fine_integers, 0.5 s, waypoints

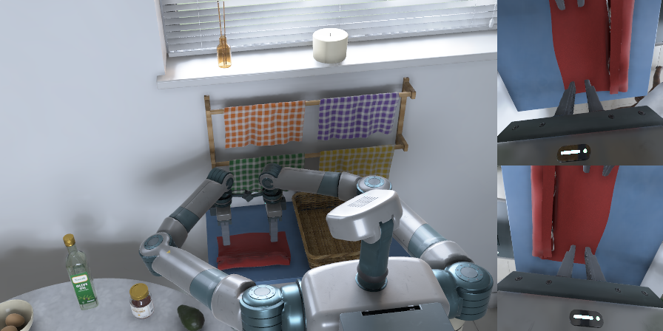R 671 144 29, 0 0 -100, 100 0 0, 24. L 677 311 30, -1 0 -100, -100 0 1, 24. Base. Camera -752 311 1364, 81 -5 -58, -10 -99 -5
67087,14369,2942,-22245,-22154,70,2372,67736,31102,3026,22205,-22105,-95,2390,0,0,0

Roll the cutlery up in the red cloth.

69332,14359,2135,-22294,-22168,18,2372,70118,31181,2121,22244,-22141,-62,2390,1,2,5
